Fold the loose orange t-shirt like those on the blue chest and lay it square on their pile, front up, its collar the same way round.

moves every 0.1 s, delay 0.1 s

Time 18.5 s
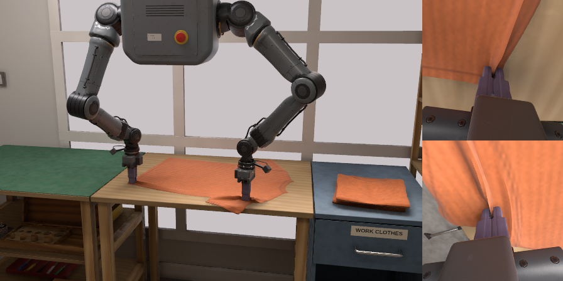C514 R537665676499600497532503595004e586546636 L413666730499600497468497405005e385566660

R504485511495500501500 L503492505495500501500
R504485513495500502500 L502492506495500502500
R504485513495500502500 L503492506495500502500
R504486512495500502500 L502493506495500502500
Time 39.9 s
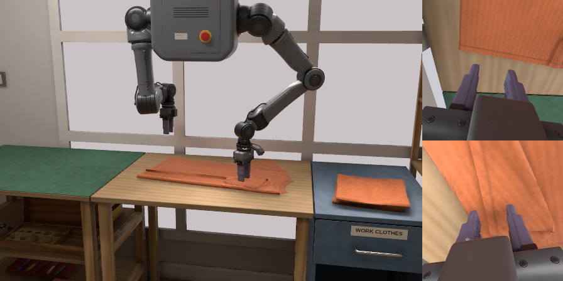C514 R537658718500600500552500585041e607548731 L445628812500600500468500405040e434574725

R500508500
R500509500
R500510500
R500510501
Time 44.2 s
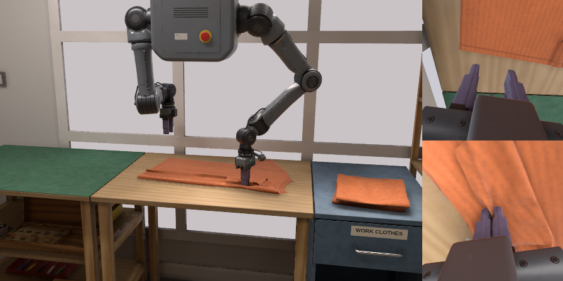C514 R539666722500600500552500585007e604550732 L445628812500600500468500405040e434574725

R501495502
R501493501
R501492501
R501493501
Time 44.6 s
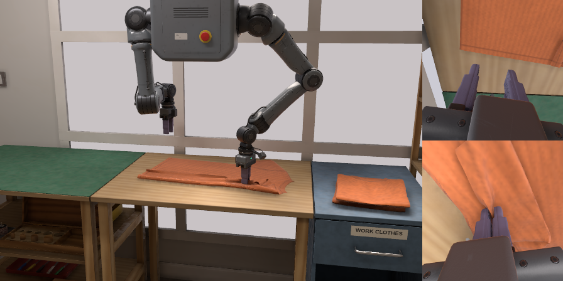C514 R539663723500600500552500585007e606548732 L445628812500600500468500405040e434574725

R501494501
R500495501
hold
hold
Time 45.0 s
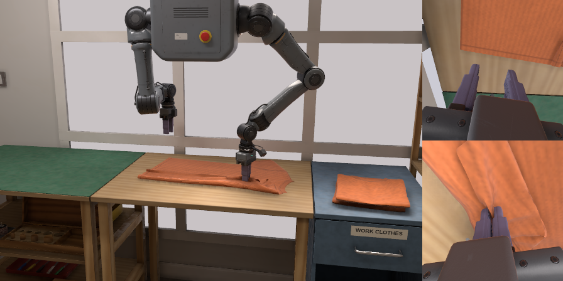C514 R540661723500600500552500585007e607547732 L445628812500600500468500405040e434574725

hold
hold
R499502499
R498504497
R498505495
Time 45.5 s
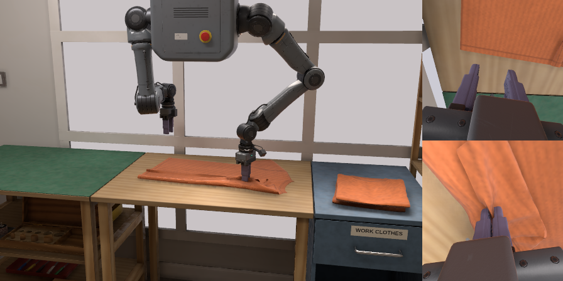C514 R539661723500600500552500585007e607547732 L445628812500600500468500405040e434574725

R498505494
R497506494
R497506494
R497505495
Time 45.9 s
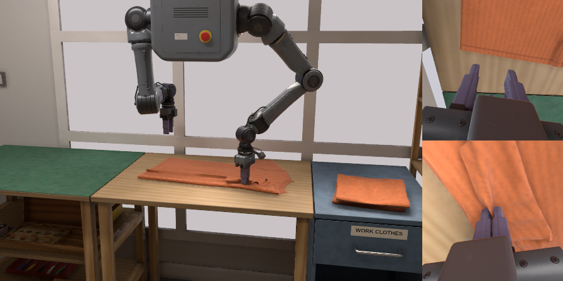C514 R538664720500600500552500585007e605549731 L445628812500600500468500405040e434574725

R497504496500500500508
R498503498
hold
hold
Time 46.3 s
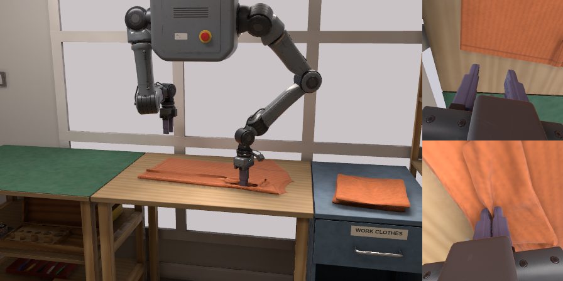C514 R537665719500600500552500585007e604551731 L445628812500600500468500405040e434574725

hold
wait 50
R500498500
R500497500
R500497500
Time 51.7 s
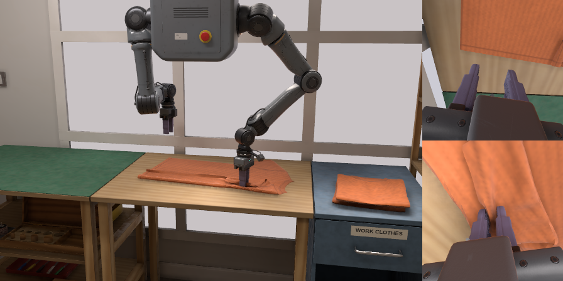C514 R537665719500600500552500585015e604550731 L445628812500600500468500405040e434574725

R500497500500500500497
R500498500500500500509e500498504
hold
R500500501
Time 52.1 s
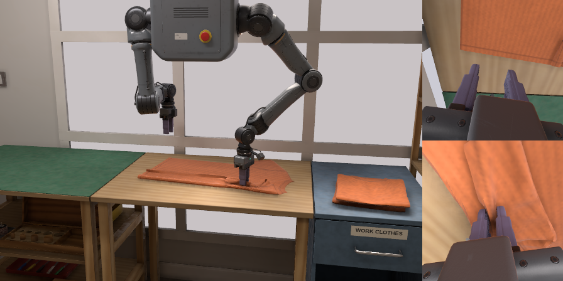C514 R537664719500600500552500585015e604550732 L445628812500600500468500405040e434574725

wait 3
R500500500500500500493
R500500500500500500493
R500500500500500500493
hold
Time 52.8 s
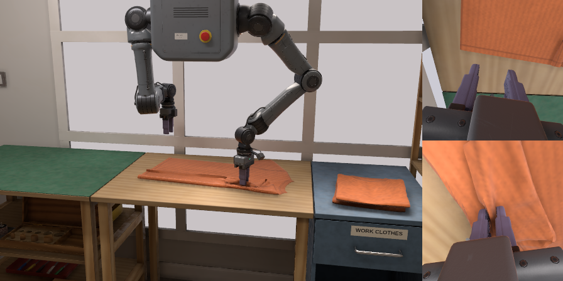C514 R537664719500600500552500585014e604550732 L445628812500600500468500405040e434574725

R500500500500500500503
hold
R500500500500500500495
hold
hold
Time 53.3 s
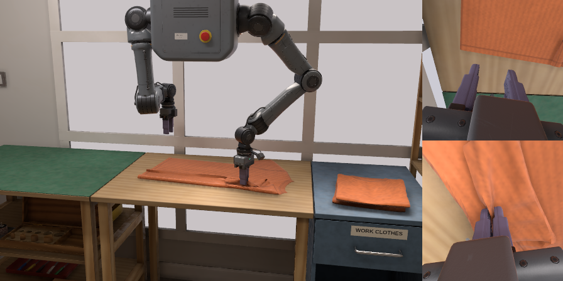C514 R537664719500600500552500585007e604550732 L445628812500600500468500405040e434574725

hold
hold
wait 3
R500498500
R501496501499500501500
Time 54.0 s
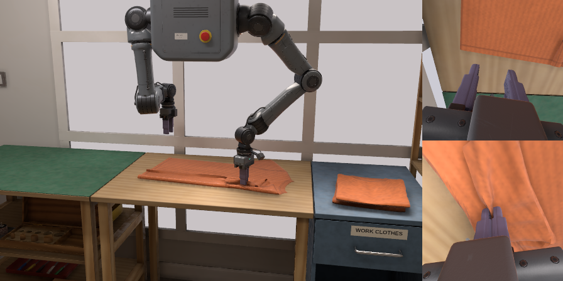C514 R537664719500600500552500585005e604550732 L445628812500600500468500405040e434574725

R502494503497500501500
R502493504496500501500
R501493504496500501500
R501493503497500501500
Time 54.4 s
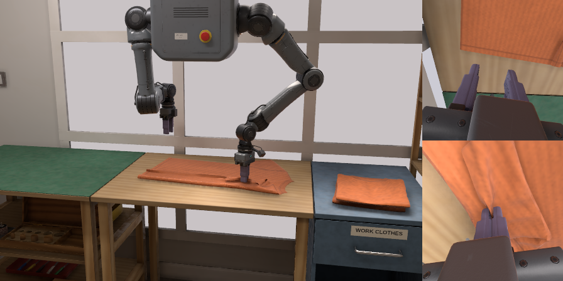C514 R538661720499600496552504585005e606548732 L445628812500600500468500405040e434574725

R501493503497500501500
R501493503497500501500
R501495502498500501500
R501498501
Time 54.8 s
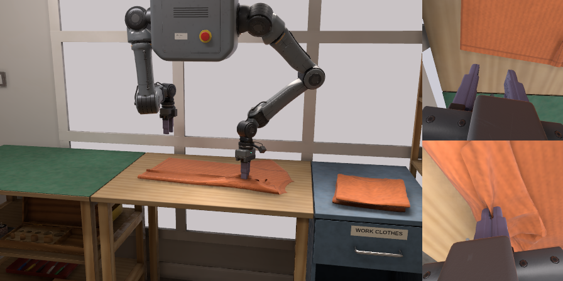C514 R538658722497600491552509585005e608546732 L445628812500600500468500405040e434574725

R501500500499500500500
hold
hold
hold
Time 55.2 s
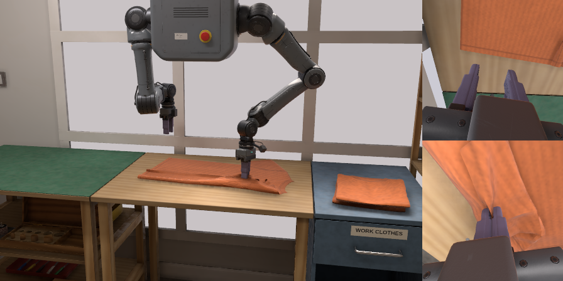C514 R539658722497599490552510585005e608546732 L445628812500600500468500405040e434574725

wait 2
R499500498
R498499496500500500510
R497499495500500500505
R498499496
R499499497
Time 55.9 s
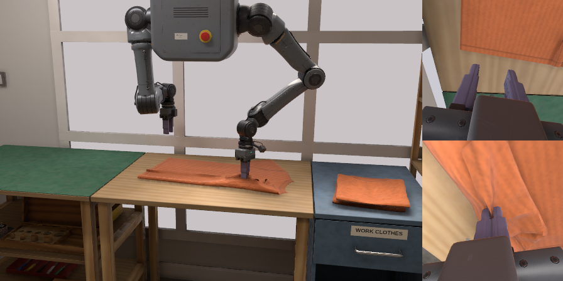C514 R538657720497599490552510585005e608546732 L445628812500600500468500405040e434574725

hold
R500500500
hold
hold
hold
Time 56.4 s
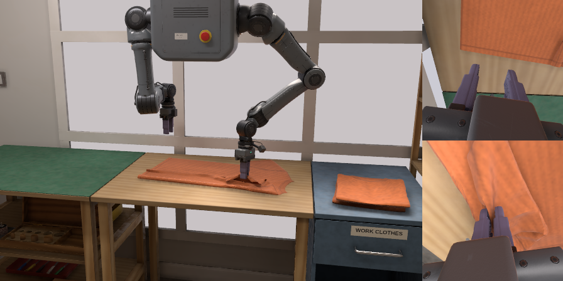C514 R538657720497599490552510585009e608546732 L445628812500600500468500405040e434574725

hold
hold
hold
hold
R500500500500500500495
R500500500500500500495
R500500500500500500495
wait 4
R500500500500500500490
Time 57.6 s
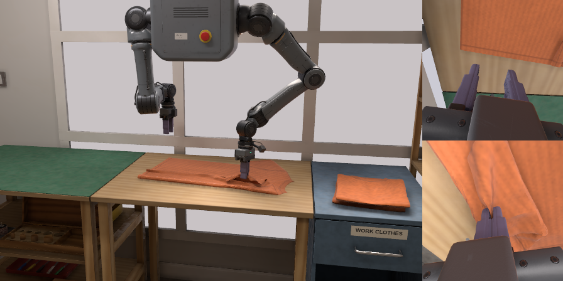C514 R538657720497599490552510585004e608547732 L445628812500600500468500405040e434574725

R500499501
R501497502500499500500
R502494505499498501500
R504490510497496502500
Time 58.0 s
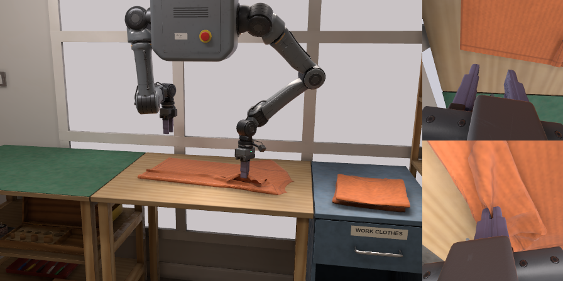C514 R538656720497599490551510585004e608546732 L445628812500600500468500405040e434574725

R505488513496495503500
R505487515495494503500
R505488515495493503500
R505490516495493504500
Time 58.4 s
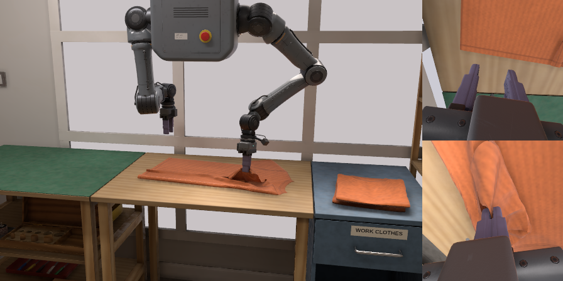C514 R540651726493598483543518588004e610542735 L445628812500600500468500405040e434574725

R504494515494493504500
R503498514493492503500e493496520
R503500513492491502500e489499523
R503501513491490502500
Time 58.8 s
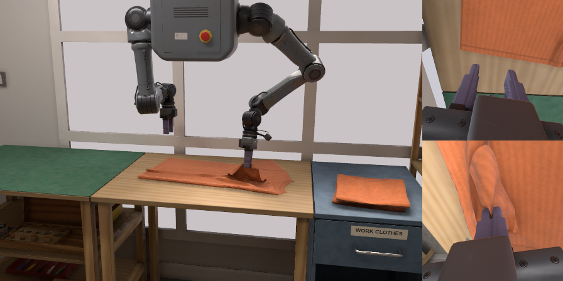C514 R541649733491596473532528591004e610539741 L445628812500600500468500405040e434574725

R503502512491490502500
R503503512492490502500
R502504512492491502500
R503504512491491501500
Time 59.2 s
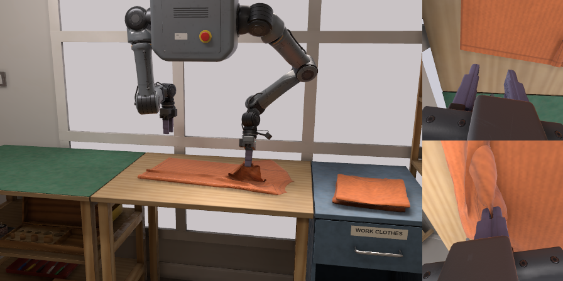C514 R543650738493591460517541590004e604540749 L445628812499600500468500405040e434574725

R503504512491490501500
R503505512492490502500
R503507511491491501500
R503509511491491500500
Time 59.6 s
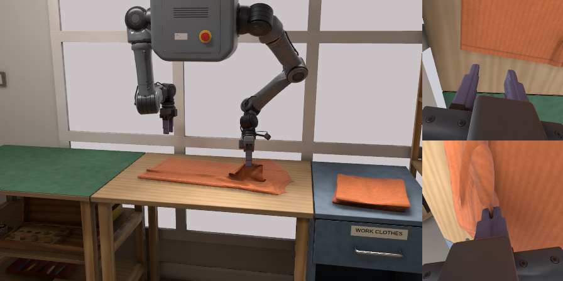C514 R544652743498585447504553585004e595542757 L445628812499600500468500405040e434574725

R502511512491492500500
R503514512490492499500e454507521
R503516512490492499500e445507519
R502515513492492499500
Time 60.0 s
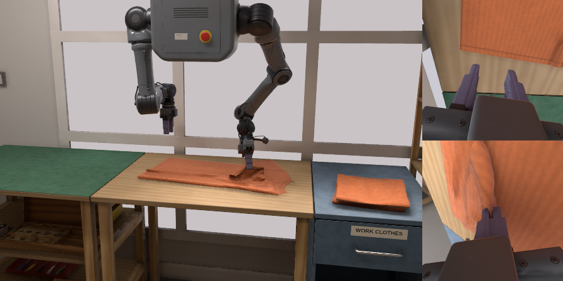C514 R545658748506576435494565575004e578546766 L445628812500600500468500405040e434574725

R503513509494494499500
R502509506496496500500
R502505504498497500500
hold
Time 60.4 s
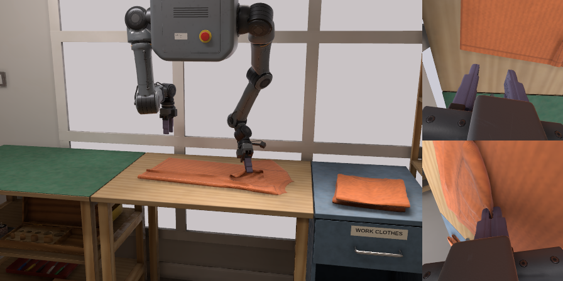C514 R546662752512570430488571569004e556551767 L445628812499600500468500405040e434574725

hold
hold
R500500501
hold
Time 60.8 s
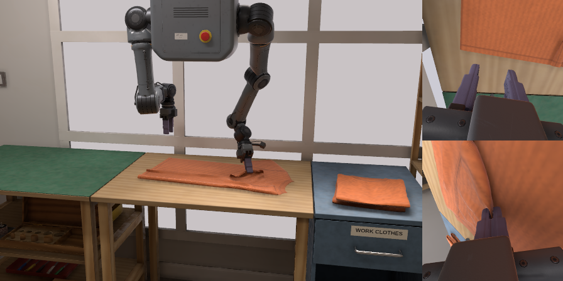C514 R546663752512570430488571569004e553551767 L445628812500600500468500405040e434574725

hold
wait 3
R501500502
R501500504
R501501504
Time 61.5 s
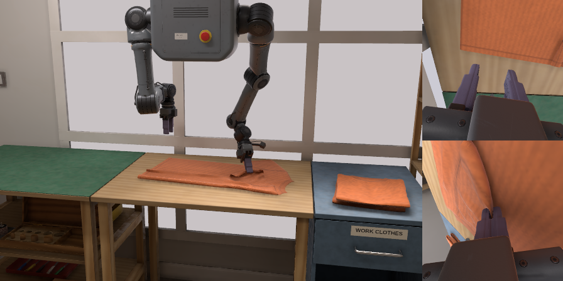C514 R546663753512570430488571569004e553551767 L445628812500600500468500405040e434574725

R502501505
R502501505
R502501506
R501501505e488501498
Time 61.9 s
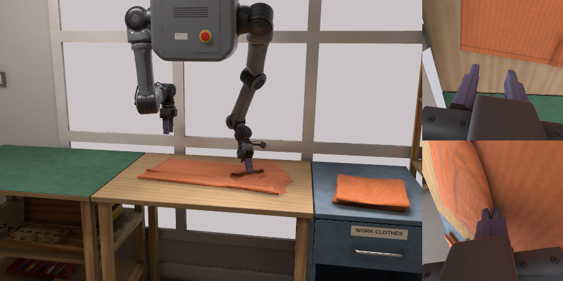C514 R547663755512570430488571569004e548552766 L445628812500600500468500405040e434574725

R501500504e492500500
R501500503e496500500
Re499500500
hold
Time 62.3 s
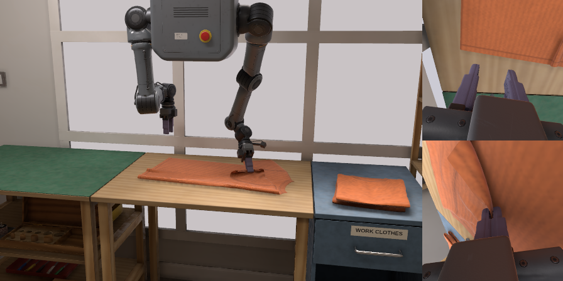C514 R547663757512570430488571569004e544553765 L445628812500600500468500405040e434574725

hold
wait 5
R499500495
R498501492500500500510
R500500495500500500508
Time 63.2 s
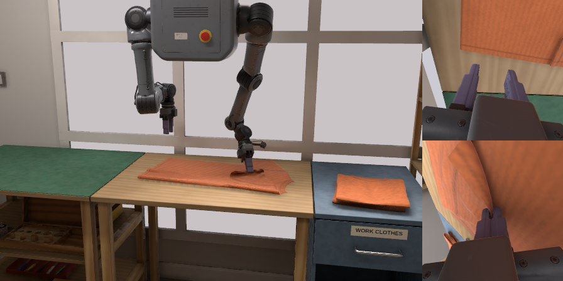C514 R547664756512570430488571569004e545552765 L445628812500600500468500405040e434574725

hold
hold
R500500499499500500506
R500499498
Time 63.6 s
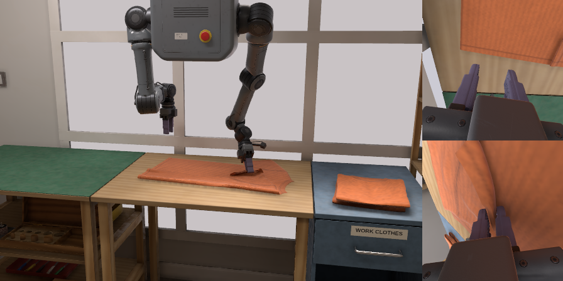C514 R547664755512570430488571569014e548552766 L445628812500600500468500405040e434574725

R499497497500500500516
R501496498
R501497498500500500517
R500497497
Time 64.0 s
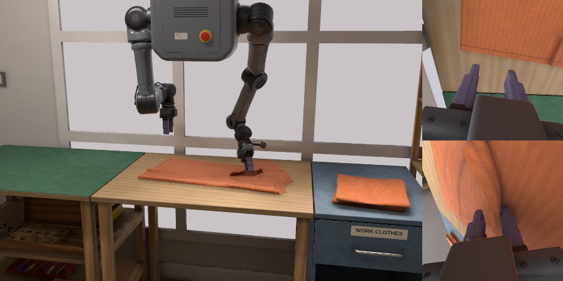C514 R547663754513570429488572569028e551551767 L445628812500600500468500405040e434574725

R500498497
R501497497
R500497498
R500497501502500500500
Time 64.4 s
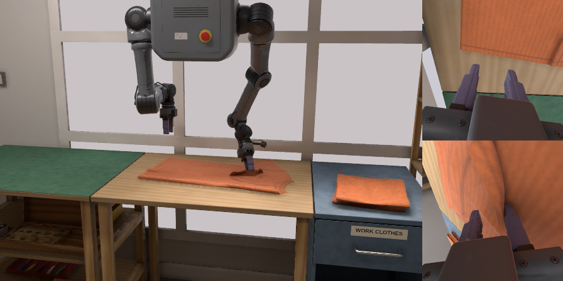C514 R547661753513570429488572569036e555550768 L445628812500600500468500405040e434574725

R499496505504500501500
R500493510507500502500
R499490514510500502500
R500487515512501501500
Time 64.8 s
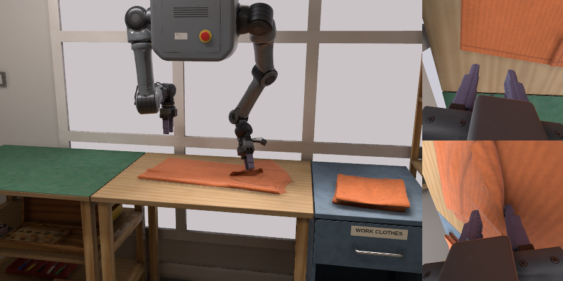C514 R547659755512574434487567573036e564546770 L445628812500600500468500405040e434574725

R500486513512503501500
R501485510512505501500
R502484507511507500500
R503483506510509499500
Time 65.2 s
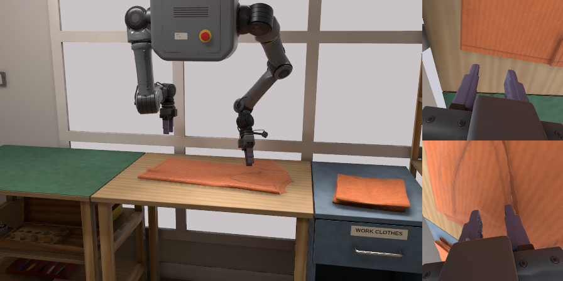C514 R547653760508585448489552585036e581538770 L445628812500600500468500405040e434574725

R504483506510509499503
R505483506510508499500
R506483505510508499500
R508481505511508499500
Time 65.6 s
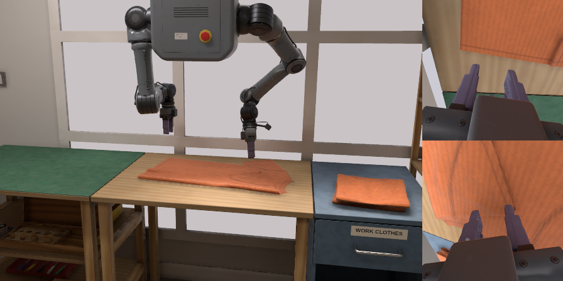C514 R549645763504592462502538592038e595532766 L445628812500600500468500405040e434574725

R510480503511508500500
R511481502510509500500
R512480503510509499500
R513479503510508499500
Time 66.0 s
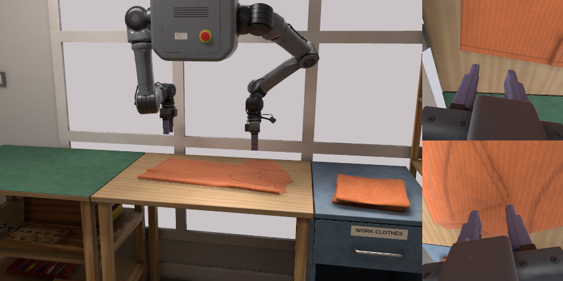C514 R553637765500597477514522596039e608525758 L445628812500600500468500405040e434574725

R514479501510508499500
R515479500510508499500
R515481500509507499500
R511486500506505500500
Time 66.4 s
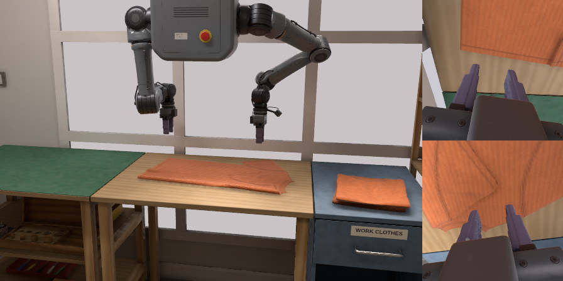C514 R559627766500600493527507596039e618518748 L445628812500600500468500405040e434574725

R507491500504503500500
R504496500
hold
hold
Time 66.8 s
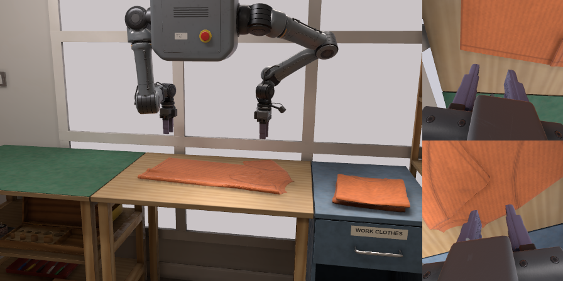C514 R563623766500600500532500595039e623515742 L445628812500600500468500405040e434574725

R502501507 L500502502
R504502515 L500505505
R507503528e495497513 L501508511
R511506537e493497517 L501511514
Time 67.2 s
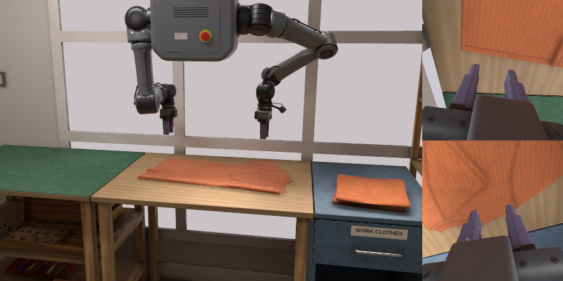C514 R564623769500600500532500595039e622515743 L445629813500600500468500405040e433574726

R513508543 L501514516
R512511542 L501515515500500500497
R511513540 L501516515
R510515538 L501516514
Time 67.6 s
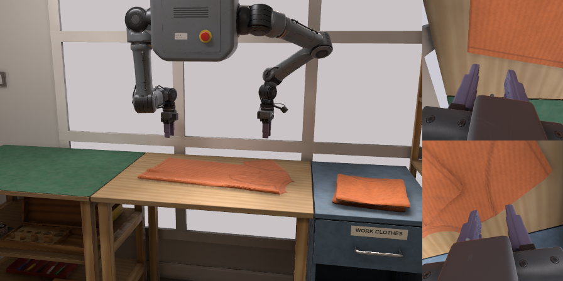C514 R569627787500600500532500595039e618515751 L446635819499600500468500405040e429574734

R510516534 L500517512
R509518532500500500497 L501517511
R509519529 L501517510
R507520526e482509516 L501517509
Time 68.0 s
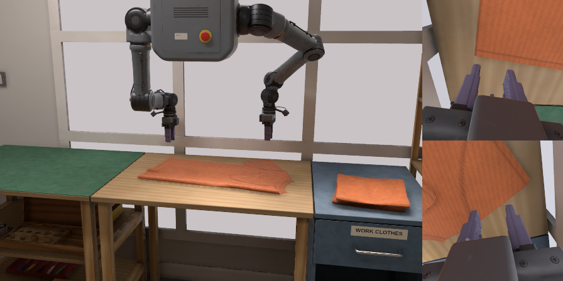C514 R573634802500600499532501595039e611519758 L446642825499600500468499405037e426574741

R506522521e482510513 L500518507
R505522518501500500496e481512512 L501518505500500499497
R505523514 L500518503
R504524512 L500518502
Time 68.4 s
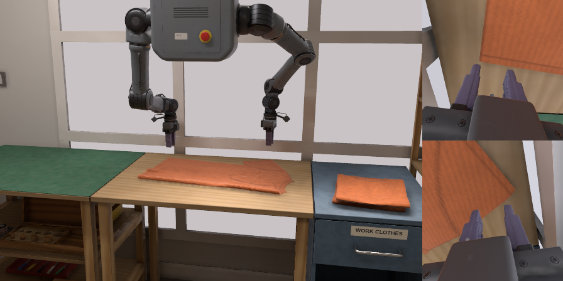C514 R575644813500600500532501595035e602524765 L446650828500600500468500405037e423573746

R502525507 L500518501
R501525504 L500519500
R501527501 L500519500
R500527501 L500517500
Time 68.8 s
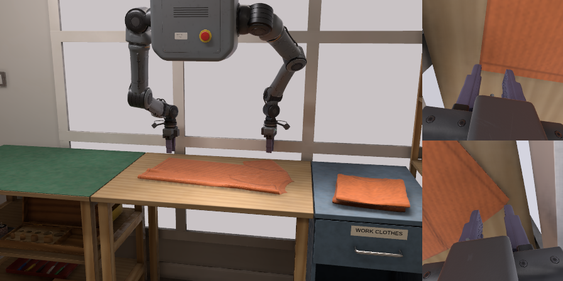C514 R577655816500600500532500595035e594531767 L446659829500600499468500405034e421572750

R499521500 L500512500
R500513500 L500507500
R501506500 L501503500
hold
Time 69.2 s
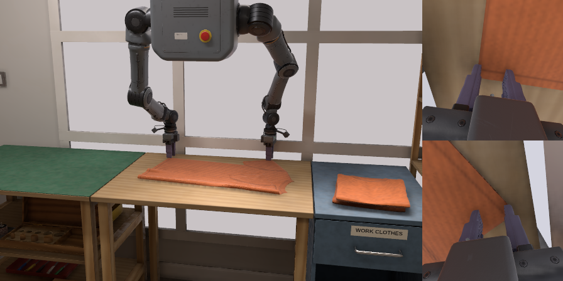C514 R576664816500600500532500595035e585538768 L446664829500600500468500405034e421571753

L500500500
hold
hold
R500502500 L500501500
R500504500 L500503499
